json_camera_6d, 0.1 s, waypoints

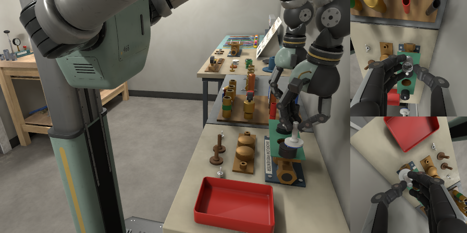R 279 15 601, -8 84 53, -71 -42 57, 8, tips 0 -12 144, 23 7 145, 0 13 147, -23 7 145. L 346 -70 822, 3 90 43, 96 9 -27, 22, tips 0 18 145, 23 -13 145, 0 -22 147, -23 -13 145. Base. Camera 468, -5 -91 -42
{"right": {"position": [0.279, 0.015, 0.601], "rotation": [-0.703, 0.333, -0.628, -0.707, -0.421, 0.568], "gripper": 0.008, "thumb": [0.000, -0.012, 0.144], "index": [0.023, 0.007, 0.145], "middle": [0.000, 0.013, 0.147], "ring": [-0.023, 0.007, 0.145]}, "left": {"position": [0.346, -0.070, 0.822], "rotation": [0.279, -0.417, 0.865, 0.960, 0.090, -0.266], "gripper": 0.022, "thumb": [0.000, 0.018, 0.145], "index": [0.023, -0.013, 0.145], "middle": [0.000, -0.022, 0.147], "ring": [-0.023, -0.013, 0.145]}, "base": [0.000, 0.000, 0.000]}

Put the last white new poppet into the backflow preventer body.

{"right": {"position": [0.291, -0.011, 0.654], "rotation": [-0.522, 0.384, -0.762, -0.847, -0.342, 0.408], "gripper": 0.000, "thumb": [0.000, -0.007, 0.142], "index": [0.023, 0.008, 0.145], "middle": [0.000, 0.005, 0.144], "ring": [-0.023, 0.008, 0.145]}, "left": {"position": [0.346, -0.070, 0.823], "rotation": [0.278, -0.421, 0.863, 0.960, 0.091, -0.265], "gripper": 0.007, "thumb": [0.000, 0.012, 0.143], "index": [0.023, -0.014, 0.145], "middle": [0.000, -0.011, 0.144], "ring": [-0.023, -0.014, 0.146]}, "base": [0.001, 0.001, -0.001]}
